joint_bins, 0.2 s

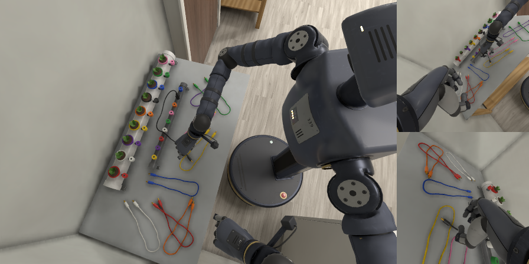R joints 43 31 -73 100 27 -57 35, 508 -43 89, 3 -5 -100, 82 58 0, 11, tips 18 28 107, 18 66 108, 6 44 74, -10 41 66, -22 39 59. L joints 55 93 -39 134 100 -63 4, 381 282 401, 0 0 -100, -77 64 0, 11, tips 17 -29 106, 17 -66 108, 6 -43 74, -10 -40 66, -22 -39 60. Torso joints 782. Base. Camera 429 223 1106, 2 -33 -94, -99 11 -5

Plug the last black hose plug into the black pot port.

126 123 124 114 131 142 131 30 128 128 128 128 128 128 128 128 128 128 128 128 128 128 128 128 128 128 128 128 128 128 30 128 128 128 128 128 128 128 128 128 128 128 128 128 128 128 128 128 128 128
